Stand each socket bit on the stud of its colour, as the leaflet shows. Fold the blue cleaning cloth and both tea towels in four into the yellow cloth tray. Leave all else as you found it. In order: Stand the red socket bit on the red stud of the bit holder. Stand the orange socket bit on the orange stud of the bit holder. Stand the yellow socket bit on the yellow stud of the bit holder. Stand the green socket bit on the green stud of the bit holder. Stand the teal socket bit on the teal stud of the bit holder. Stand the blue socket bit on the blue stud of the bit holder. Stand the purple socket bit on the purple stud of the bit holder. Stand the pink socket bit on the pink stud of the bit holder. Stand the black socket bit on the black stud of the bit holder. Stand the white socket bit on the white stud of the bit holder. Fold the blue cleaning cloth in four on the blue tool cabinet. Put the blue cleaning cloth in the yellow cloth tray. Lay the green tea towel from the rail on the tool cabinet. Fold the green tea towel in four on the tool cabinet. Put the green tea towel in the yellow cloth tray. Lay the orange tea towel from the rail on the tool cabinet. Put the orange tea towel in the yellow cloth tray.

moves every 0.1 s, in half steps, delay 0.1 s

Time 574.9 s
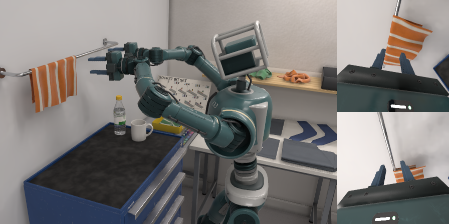C522 R437583629403507522507600499041e534591676 L426582583403507522507600499040e494589497

B506538485
B506537485
B506537486
B506536486
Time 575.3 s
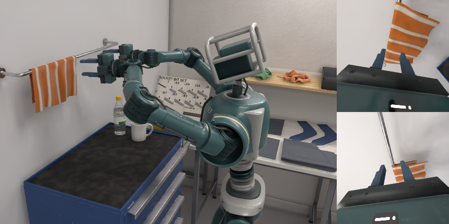C522 R433583620404507527507600498041e533591662 L420582574404507527507600498040e484589486

B506534487
B505533487
B505531488
B505529489
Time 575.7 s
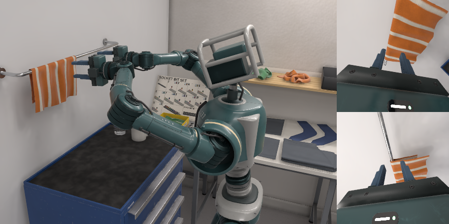C522 R429583612405507531507600498041e530591650 L414582567405507531507600498040e474589476

B505527490
B504525490
B503522491
B503519493
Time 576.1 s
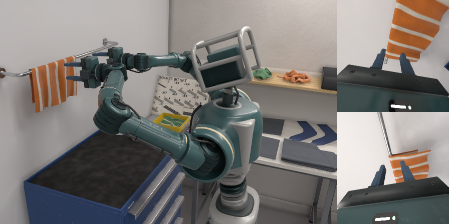C522 R425583606406507534507600498041e528591640 L409582561406507534507600498040e466589468

B503516494
B502514495
B501511496
B501508497
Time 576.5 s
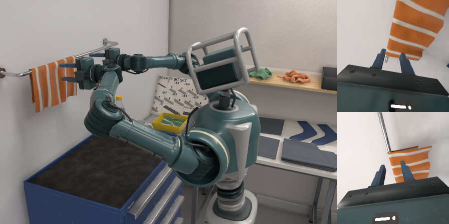C522 R423583602407507536507600498041e527591635 L406582557407507536507600498040e461589463

hold
B500501499
hold
hold
